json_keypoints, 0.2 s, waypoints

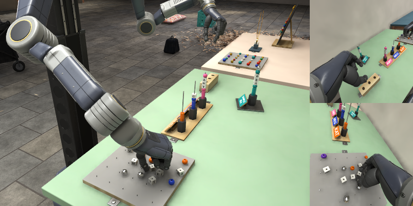R 545 -333 17, -11 9 -99, 63 78 0, 10, tips 15 29 125, 15 64 126, 7 44 74, -10 40 66, -22 39 60. L 451 301 205, 1 -41 -91, -93 33 -15, 18, tips 15 -23 124, 15 -71 126, 6 -43 74, -10 -40 66, -21 -39 59. Base. Camera 824 -792 487, -45 76 -47, 86 51 0
{"right": {"points": [557.6, -343.3, 136.1, 535.3, -344.1, 17.3, 554.0, -321.1, 17.3], "thumb": [15.3, 29.3, 124.7], "index": [15.2, 64.3, 125.9], "middle": [6.5, 43.7, 74.3], "ring": [-9.8, 40.2, 65.8], "little": [-21.7, 39.0, 59.5]}, "left": {"points": [450.1, 350.7, 314.3, 432.9, 307.6, 202.0, 468.8, 295.1, 207.9], "thumb": [15.2, -23.4, 124.2], "index": [15.3, -70.5, 125.6], "middle": [6.3, -43.2, 74.1], "ring": [-9.8, -40.0, 66.2], "little": [-21.1, -38.8, 59.5]}, "base": [0.0, 0.0, 0.000]}

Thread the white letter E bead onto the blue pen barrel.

{"right": {"points": [557.7, -343.5, 136.3, 537.9, -341.3, 17.4, 551.7, -324.3, 17.5], "thumb": [15.3, 34.8, 124.7], "index": [16.2, 57.8, 125.9], "middle": [6.5, 43.7, 74.4], "ring": [-9.9, 40.2, 65.8], "little": [-21.5, 39.1, 59.6]}, "left": {"points": [450.2, 350.8, 314.3, 433.1, 307.6, 202.0, 468.6, 295.2, 207.8], "thumb": [15.1, -23.0, 124.1], "index": [14.9, -69.9, 124.8], "middle": [6.3, -43.3, 74.3], "ring": [-9.9, -40.0, 65.9], "little": [-20.8, -38.8, 59.5]}, "base": [0.1, 0.0, 0.000]}
